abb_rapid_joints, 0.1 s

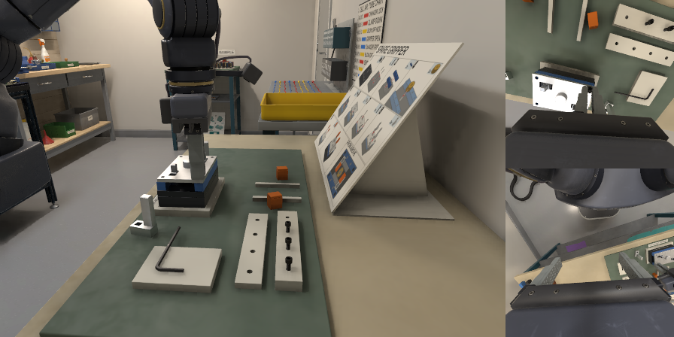R joints -48 -4 -9 113 -16 84 43, 273 -121 320, 0 0 -100, 0 100 0, 110. L joints 27 41 37 103 -53 58 -119, 463 216 84, 0 0 -100, 38 -93 0, 7. Torso joints 535. Base. Camera 693 -208 266, -29 89 -36, 95 31 -1
T_ROB_R: MoveAbsJ [-48.1,-3.8,-8.8,113.2,-16.0,83.9,43.0], vmax, fine, tool0;
T_ROB_R: g_MoveTo 110.0;
T_ROB_L: MoveAbsJ [26.9,40.7,37.0,103.2,-53.5,58.1,-118.9], vmax, fine, tool0;
T_ROB_L: g_MoveTo 7.2;
Set_torso [535.0];
Set_base [0.0,0.0,0.0];

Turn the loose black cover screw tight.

T_ROB_L: MoveAbsJ [27.8,41.2,38.0,103.1,-54.2,58.6,-125.5], vmax, fine, tool0;
T_ROB_L: g_MoveTo 22.1;
Set_base [-0.2,0.2,0.0];
